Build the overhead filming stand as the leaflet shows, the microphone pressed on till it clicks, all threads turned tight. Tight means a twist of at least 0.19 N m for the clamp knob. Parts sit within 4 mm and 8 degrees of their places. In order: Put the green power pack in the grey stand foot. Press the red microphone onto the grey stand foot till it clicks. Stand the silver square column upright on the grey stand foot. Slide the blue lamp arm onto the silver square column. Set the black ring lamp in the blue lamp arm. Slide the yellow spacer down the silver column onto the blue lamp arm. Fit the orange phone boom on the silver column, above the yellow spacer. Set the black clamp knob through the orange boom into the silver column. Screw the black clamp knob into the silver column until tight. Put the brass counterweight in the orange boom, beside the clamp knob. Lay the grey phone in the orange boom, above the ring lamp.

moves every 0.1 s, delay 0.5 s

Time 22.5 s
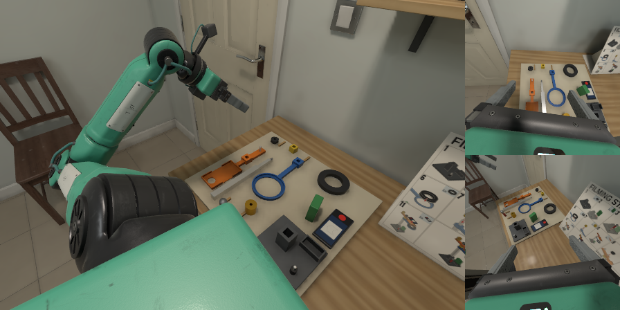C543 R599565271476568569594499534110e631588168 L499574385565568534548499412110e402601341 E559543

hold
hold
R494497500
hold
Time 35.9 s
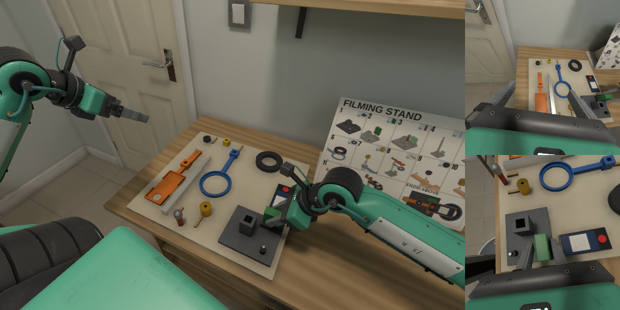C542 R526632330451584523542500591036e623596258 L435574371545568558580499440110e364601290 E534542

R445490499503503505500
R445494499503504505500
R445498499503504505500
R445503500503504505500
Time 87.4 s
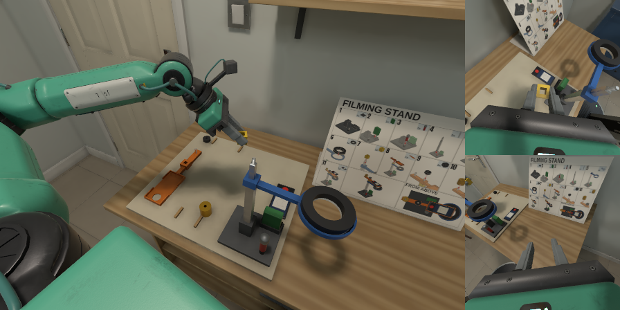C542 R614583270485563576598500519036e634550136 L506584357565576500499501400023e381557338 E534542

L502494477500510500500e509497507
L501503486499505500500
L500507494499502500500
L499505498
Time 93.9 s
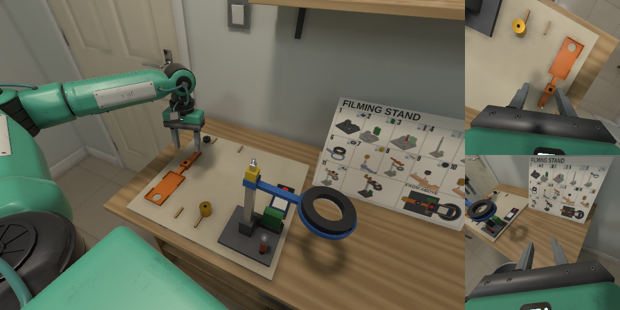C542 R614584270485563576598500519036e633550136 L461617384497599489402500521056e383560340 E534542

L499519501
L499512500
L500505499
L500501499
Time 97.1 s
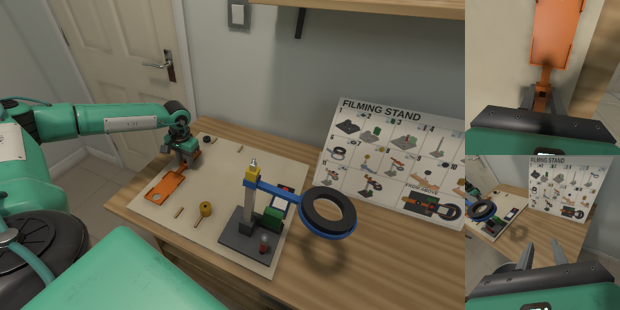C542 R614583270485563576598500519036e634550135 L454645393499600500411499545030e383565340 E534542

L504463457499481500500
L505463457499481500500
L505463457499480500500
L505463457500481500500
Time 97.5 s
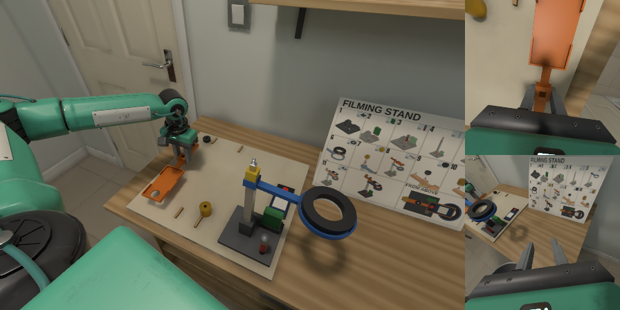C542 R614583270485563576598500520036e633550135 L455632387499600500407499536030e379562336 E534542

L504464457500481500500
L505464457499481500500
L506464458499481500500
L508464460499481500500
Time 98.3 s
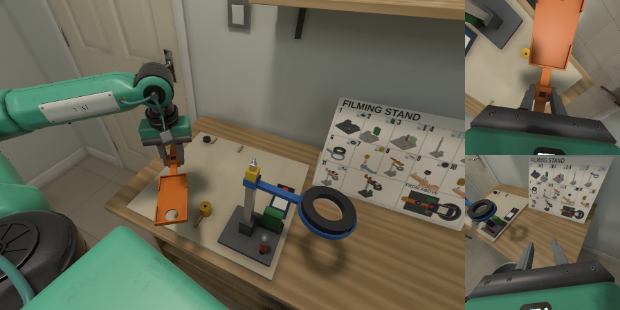C542 R614583270485563576598500520036e634550136 L460601352499600501402499481030e371558327 E534542

L530472477499481500500
L538474483500481500500
L544477489500481500500
L549481496500482500500e557476531
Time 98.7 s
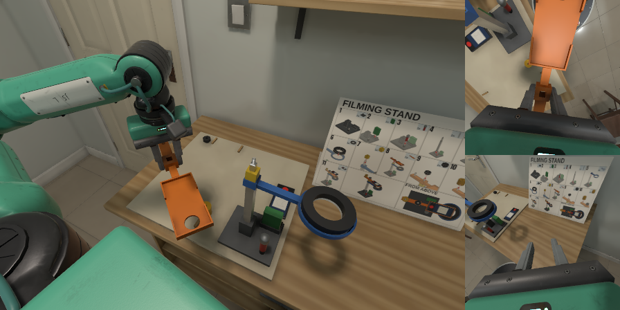C542 R614584270485563576598500519036e634551136 L464587337499600501411500454030e375556332 E534542

L551485502500483499500e555478524
L548486504500485499500e549480518
L541489503500488499500
L532497502500490499500
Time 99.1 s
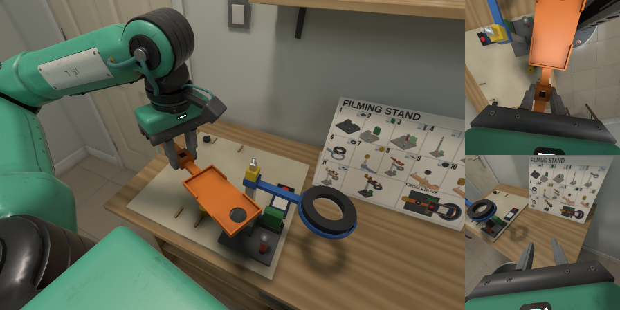C542 R614583270485563576598500519036e634551136 L477575327498600501428499431030e392548346 E534542

L524504502500492499500
L513509502
L504510500
L499506499
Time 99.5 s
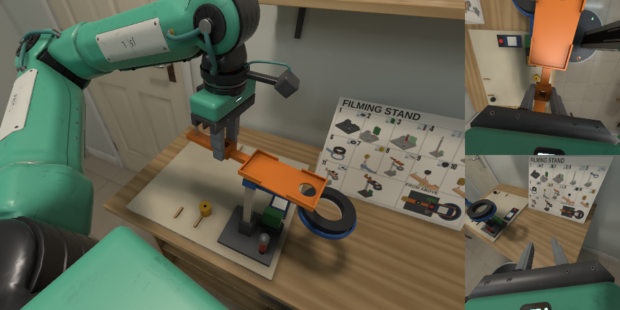C542 R614583270485563576598500519036e633550136 L498568328498600500447499415030e415538357 E534542

hold
hold
hold
L499499500500499500500
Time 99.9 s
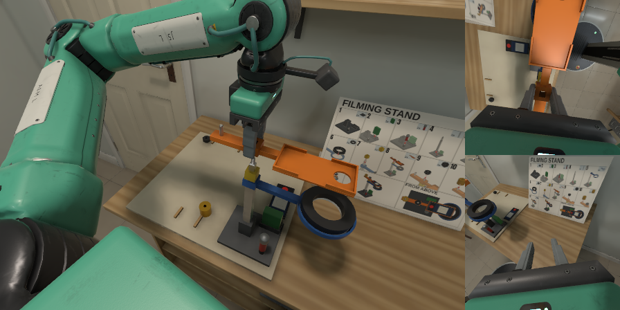C542 R613583270485563576598500519036e633550136 L509569329498600500457499410030e426536361 E534542

hold
hold
hold
L499501499
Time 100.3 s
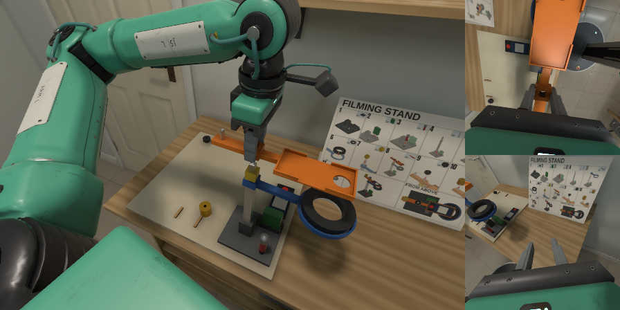C542 R614583270485563576598500519036e633550136 L509571329498600500457500410030e426537361 E534542

L499503500
L499506500
L498508500
L498509499
L499509499
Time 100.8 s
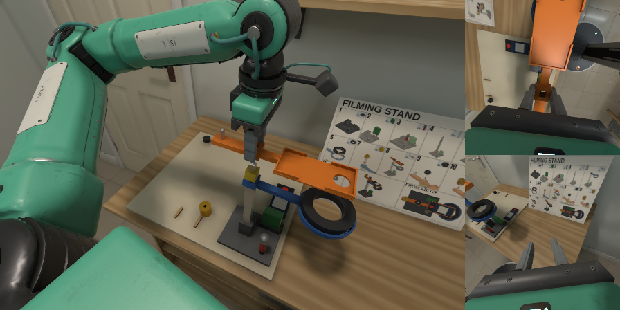C542 R614583270485563576598500519036e633550136 L509571329498600500458499409030e426537361 E534542

L499509499
L499509500
L499510500
L499510499
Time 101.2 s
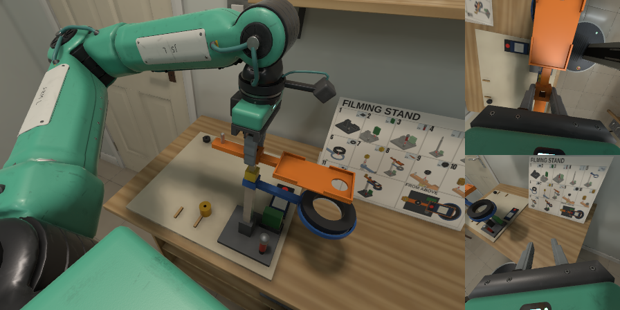C542 R614583270485563576598500519036e633550136 L509574329498600500458499409030e426538361 E534542

L498508499
L499506500
L499504500
L499501499
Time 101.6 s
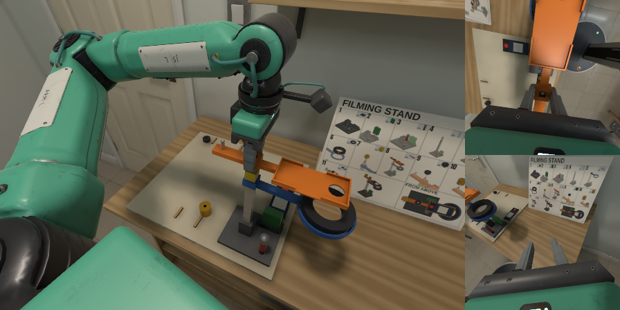C542 R614583270485563576598500519036e633550136 L509578329498600500458499409030e425541361 E534542

hold
hold
L499501499500501499512
hold
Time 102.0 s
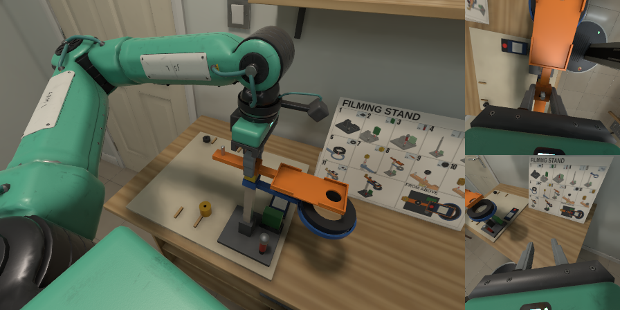C542 R614583270485563576598500519036e633550136 L509582329498600500458500409030e425543362 E534542

hold
hold
L499498500
L499491500
L499482500
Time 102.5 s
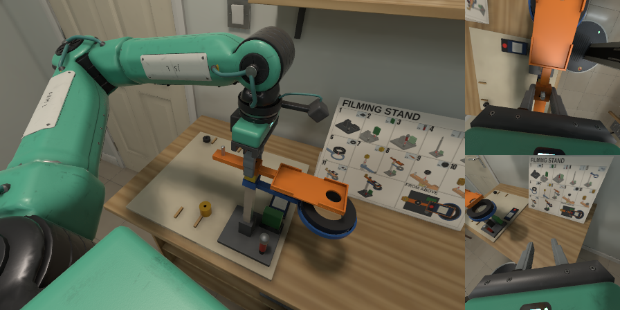C542 R614583270485563576598500519036e633550136 L509582329498600501457500410033e425543362 E534542

L498473503500499500500e500485497
L496469508500498500516
L491472521500496500500
L486479534500493500500
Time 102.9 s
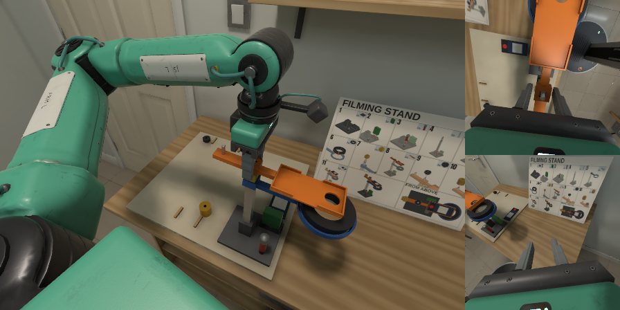C542 R614583270485563576598500519036e633550136 L509582329498600501457500410042e425543362 E534542

L482493544500491500500
L480506549500491500500
L480516549500491500500
L481522547501491500500
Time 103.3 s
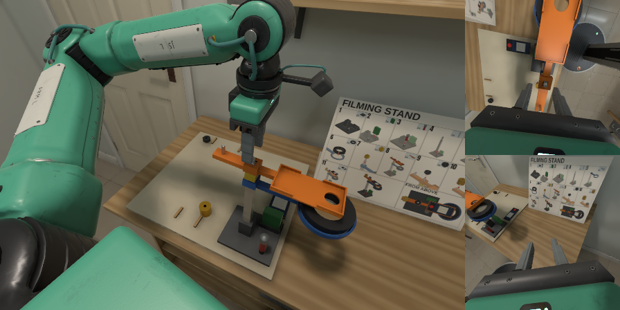C542 R613583270485563576598500519036e633550136 L508570332499600501459500409054e424538361 E534542

L482526545501491500500e479513493
L483528544501491500500
L483530544501491500500
L483531543501492500500
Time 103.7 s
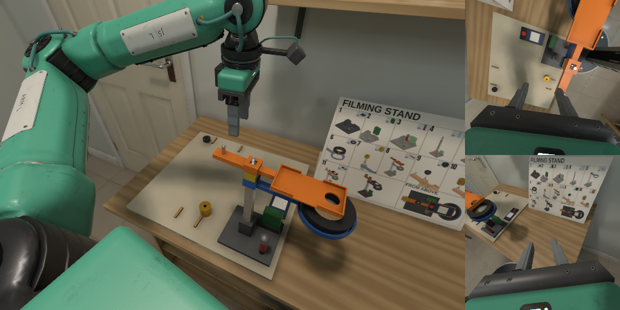C542 R614583270485563576598500519036e633550136 L501569351498600499470499404058e415541358 E534542

L484532542500492500500
L484532542500492500500
L484532542501492499500
L484531542501492499500
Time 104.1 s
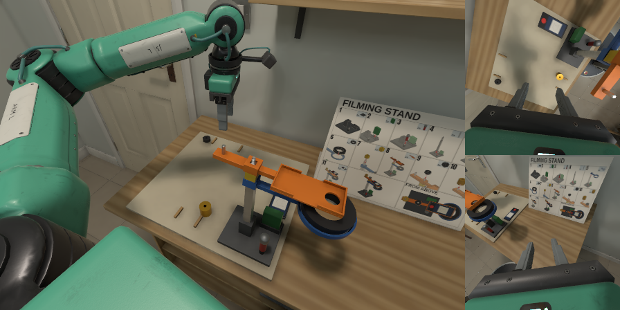C542 R614583270485563576598500519036e633550136 L493581370498600500484499401058e406547355 E534542

L483531542501492500500
L484532542501492500500e506505503
L485532542501492500500e507506504
L485531543501492500500
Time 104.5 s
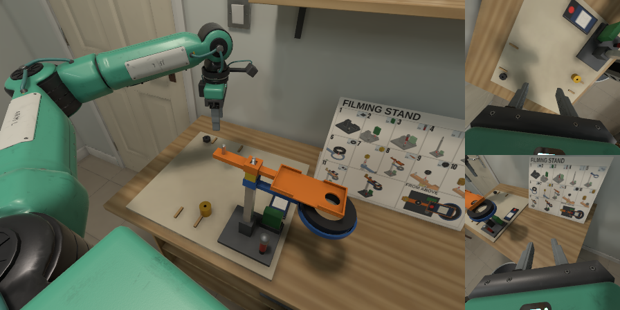C542 R614583270485563576598500519036e633550135 L486594388498600499495499400058e402553353 E534542

L485531542501492500500
L486531540501492499500
L488530534501493499500
L491529526501495500500
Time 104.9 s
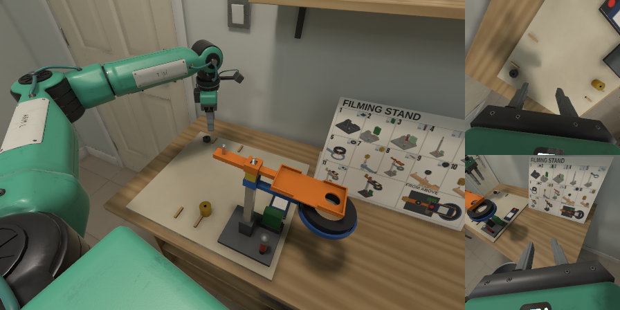C542 R614583270485563576598500519036e633550135 L479608406499600499507499400058e402556354 E534542

L495528516
L498526508501499500500
L500520502
L500513500
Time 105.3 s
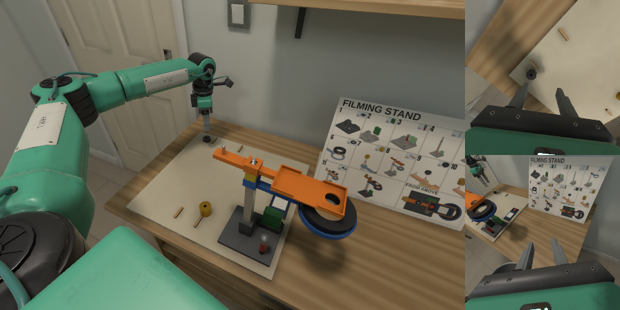C542 R614583270485563576598500519036e633550135 L472622423499600499519499402058e407560356 E534542

L500506499
hold
hold
hold
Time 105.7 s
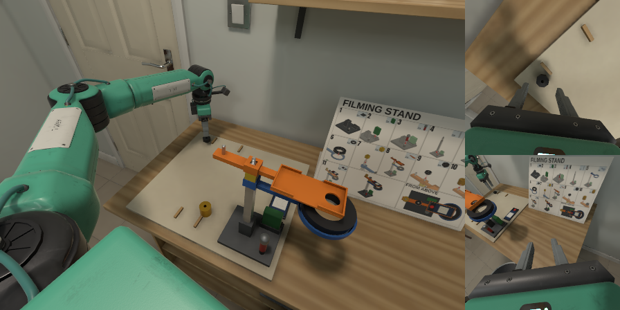C542 R614583270485563576598500519036e633550135 L469634430499600499522500403058e412565358 E534542

hold
hold
hold
L500506499500499500500
L500513499500498500500
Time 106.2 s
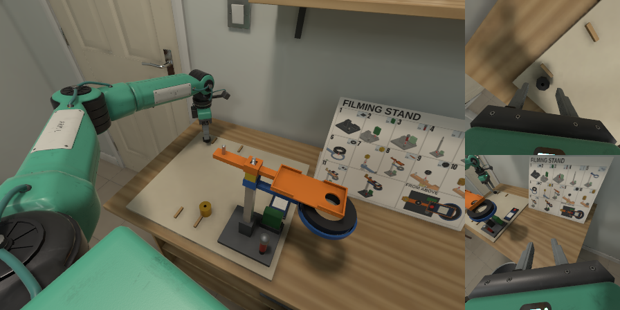C542 R614583270485563576598500519036e633550135 L470636430499600500522500402058e412566358 E534542

L500516498
L500515499500499500500
L500513499
L500510499
L500505499
hold
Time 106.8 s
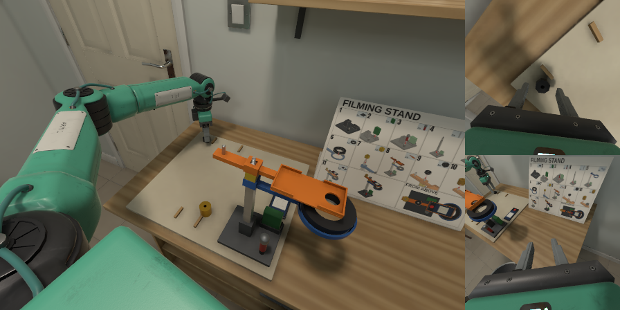C542 R614583270485563576598500519036e633550135 L470640429498600500524500403058e413567358 E534542

hold
L499498499500500500460
L500498499500500500460
L500499499500500500460
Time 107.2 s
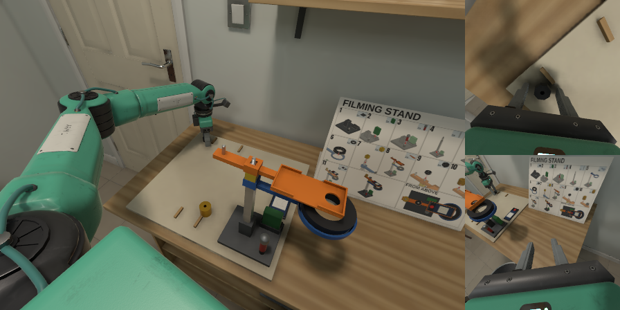C542 R614583270485563576598500519036e633550135 L470645429498600499524500403058e414570358 E534542

L500499499500500500469
L499498500
L500492499
L501484498500499499500
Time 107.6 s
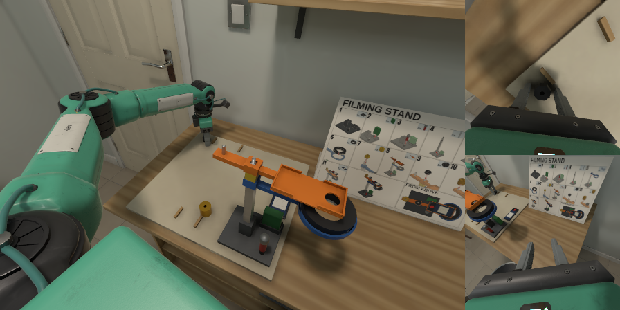C542 R614583270485563576598500519036e633550135 L470645429498600499524500403039e414570358 E534542

L502474492500497499500
L504469485500494500500e490486497
L508468474500490500500e487485496
L513468465500485500500
L514469460500483500500
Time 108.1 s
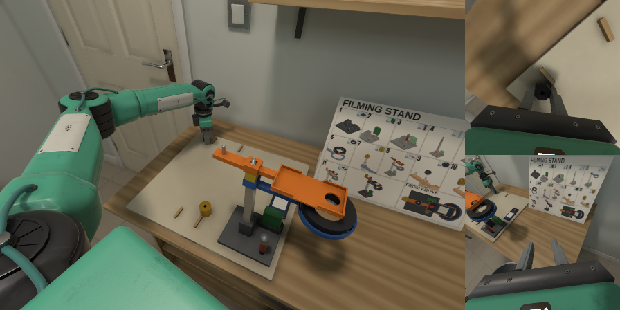C542 R614583270485563576598500519036e633550135 L470645429498600499524500403031e414570358 E534542

L515470458499482500500
L515470457499482500500
L515470457499482500500
L516470457499482500500
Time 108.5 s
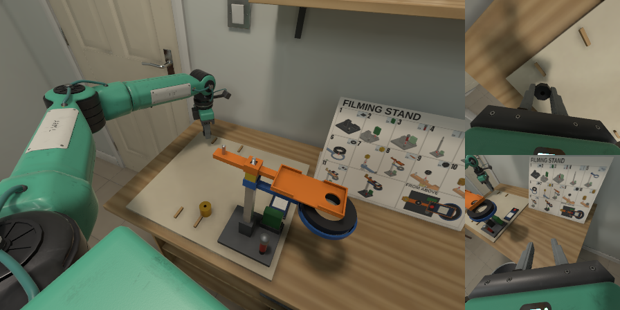C542 R614583270485563576598500520036e633550135 L472633423499600500533500406031e409564357 E534542

L515469457499482500500
L515469457500482500500
L515470458500482500500
L516470458499482500500e504488502
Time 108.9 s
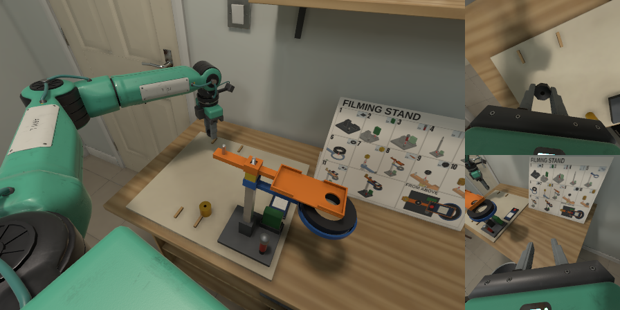C542 R614583270485563576598500520036e633550135 L479620407499600500556501417031e403560354 E534542

L516470458499482500500
L515470457499482500500
L515470457500482500500
L515470458500482500500
